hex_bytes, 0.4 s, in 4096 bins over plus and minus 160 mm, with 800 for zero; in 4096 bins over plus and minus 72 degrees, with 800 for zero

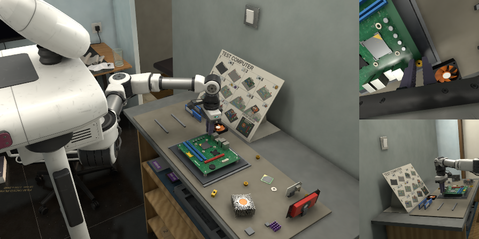R 126 771 1083, 0 100 0, -30 0 95, 14. Base. Camera 827, 0 55 84, 100 0 0

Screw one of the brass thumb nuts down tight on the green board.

7FB7F5804800800851BC7800800800
